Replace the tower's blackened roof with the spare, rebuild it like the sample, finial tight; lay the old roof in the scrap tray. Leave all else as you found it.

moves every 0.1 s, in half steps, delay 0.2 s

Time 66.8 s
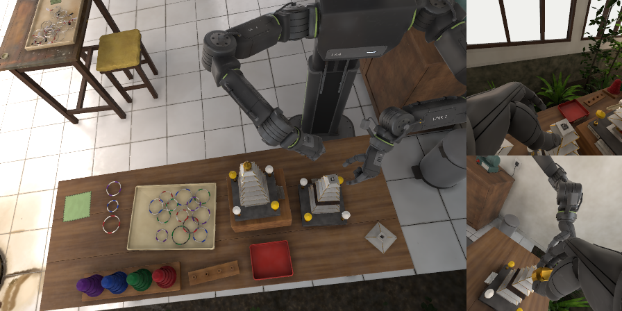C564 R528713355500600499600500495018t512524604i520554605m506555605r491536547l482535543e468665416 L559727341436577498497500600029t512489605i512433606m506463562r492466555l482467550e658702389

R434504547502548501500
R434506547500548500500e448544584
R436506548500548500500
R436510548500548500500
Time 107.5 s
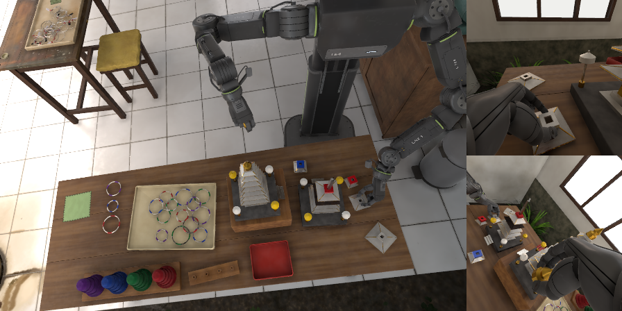C564 R483721387500600500543500410018t512524604i520554605m505555605r491536547l482535543e450700475 L588809343439577481472501596013t512479605i512443605m506462552r491464547l482465543e662738410

Lt500509500i500491500m500501504r500500501l500500502
Lt500509500i500491500m500500505r500502505l500501502
Lt500506500m500500506r500501504l501502505
Lm500500505l500501503
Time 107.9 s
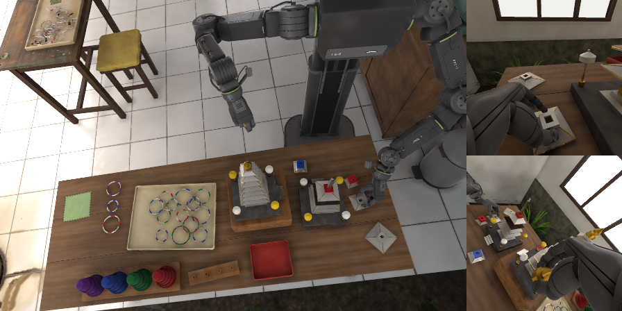C564 R483721387500600500543500410018t512524604i520554605m505555605r491536547l482535543e450700475 L588809343439577481472501596023t512485605i512437606m506463555r491464548l481465544e662739410

L505496503m500500504r500500502
L515478505m500500503l500500501
L526454510r500500502l501500501
L528418511500504500500l501500501e557444491
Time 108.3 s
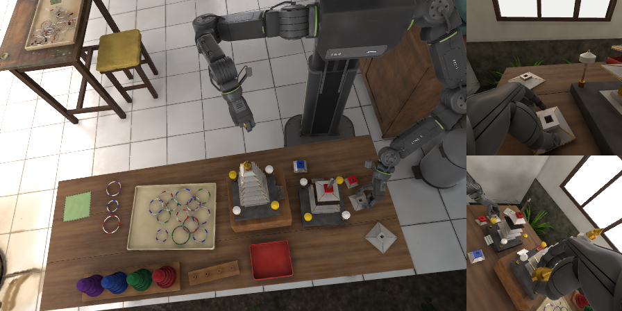C564 R483721387500600500543500410018t512524604i520554605m505555605r491536547l482535543e450700475 L588809343439577481472501596029t512489605i512433605m506463561r491466552l481467547e662738410

L524390511500508500500r500500502l500500501e562426485
L508368506500514500500l500500501e556412475
Rt500512496m501494498 L492358503500516500500l500500501e544410472
L476356500500516500500e529410465
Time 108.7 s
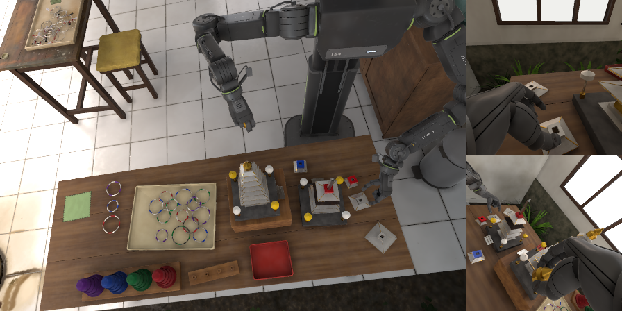C564 R483721387500600500543500410018t512524604i520554605m505555605r491536547l482535543e450700475 L592796344438577482474501596029t512489605i512432605m506463562r491466554l482467548e669732410

L461356498500516500500r500501501l501500501e516412461
L450360494500518500500e500418458
L437366493502518501500e484420453
L425376492502518501500e466426449
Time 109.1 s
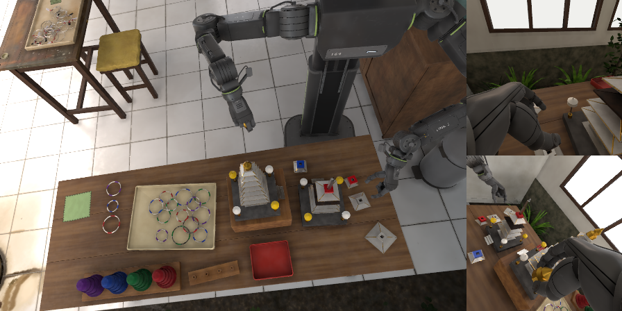C564 R483721387500600500543500410018t512524604i520554605m506555605r491536547l482535543e450700475 L588774344437577488482501598029t512489605i512432605m506463562r491466555l482467550e675718405

L410388489500516500500e450436446
L398410488500516500500e431450444
L391434487499514502500e421462446
L406468490499510502500e427482458
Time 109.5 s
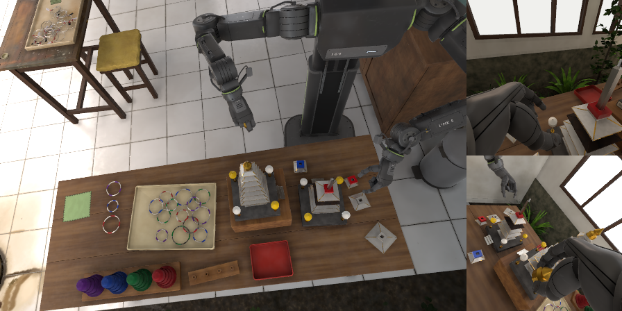C564 R483721387500600500543500410018t512524604i520554605m506555605r491536547l482535543e450700475 L575754343436577494491500600029t512489605i512432605m506463562r491467556l482467550e671706397

L428492493e436502471
Rt502512497 L459506499
hold
hold
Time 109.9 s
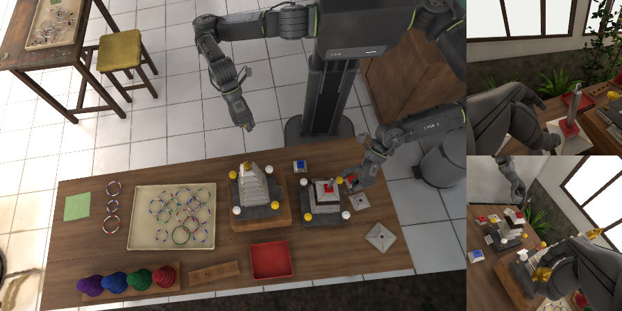C564 R483721387500600500543500410018t512524604i520554605m506555605r491536547l482535543e450700475 L560749341436577497496500600029t512489605i512432605m506463562r491467556l482467550e659701390

hold
hold
hold
L482520501500502500500t500498500i500503500
L465542499t501493499i501507499m500500499r500500499l500500499
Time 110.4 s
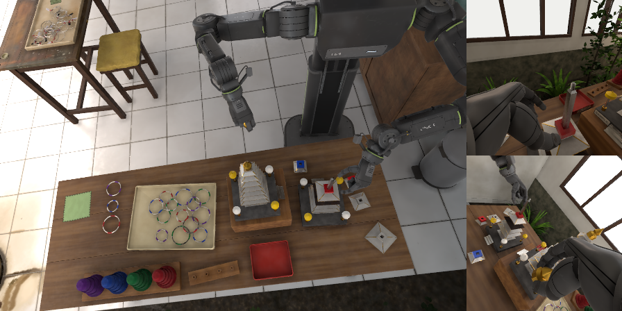C564 R483721387500600500543500410018t512524604i520554605m506555605r491536547l482535543e450700475 L559750341436577497496501600029t512489605i512432605m506463562r491467556l482467550e657703389

L453556498t500498500i500502500m500501500l500501500
L454554499502500501500t501493499i501506499m500500499l500500499
L467538500t500497500i500503500m500500501r500500501l500500501
Lt500496500i500504500
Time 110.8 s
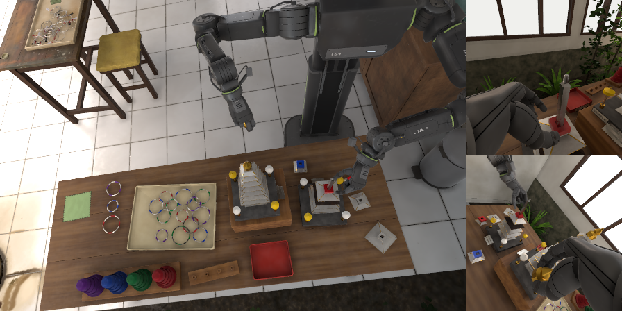C564 R483721387500600500543500410018t512524604i520554605m506555605r491536547l482535543e450700475 L554755341436577498497500600022t513485604i513437605m506463561r491467555l482467549e653706388

L497508503t499497501i499503501
Lt500497500i500503500
Lt500499500i500499500
Rt503512497 Lt501496499i501505499r500500499l500500499
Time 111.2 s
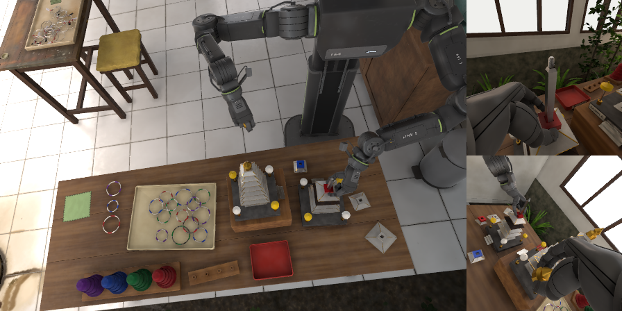C564 R483721387500600500543500410018t512524604i520554605m506555605r491536547l482535543e450700475 L550760341436577499497499600017t513482604i513440605m506463562r491467556l482467550e648710388

Lt501491498i501510498m500500497r500500498l500500498
Lt501487497i502515496r500500497l501500498
L502488501i501513497l501499498
L502472501t500487497i501513497m500500497r500500498l501499498e501478494
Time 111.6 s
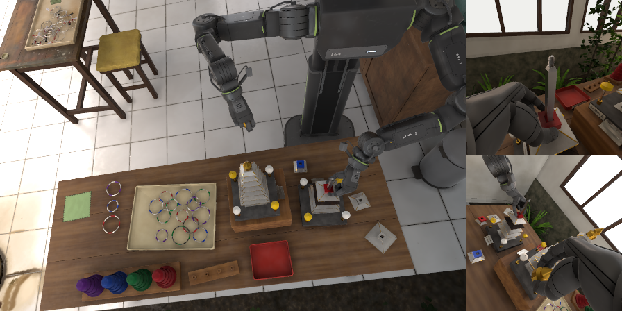C564 R483721387500600500543500410018t513524604i520554605m506555605r491536547l482535543e450700475 L550760341436576499497500600016t513480604i513441605m506463562r491467556l482467550e648710388

L501446503r500500498e502462490
Rt500512497 L503420503m500500497r500500498l500500498e508444488
L503398503e508436488
L503384503t502486497m500500497r500500498l500500498e511426490
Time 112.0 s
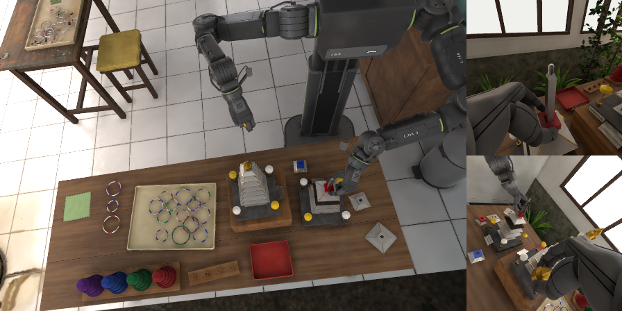C564 R483721387500600500543500410018t514524604i520554605m506555605r491536547l482535543e450700475 L550758341436576498497500600015t513480604i512442605m506463558r491466553l482466547e648708388

L503382503e506428492
L503388503m500500498r500499498l500499498e507428494
Re499496497 L509396495
L520404485500500500500m500499499r500499498
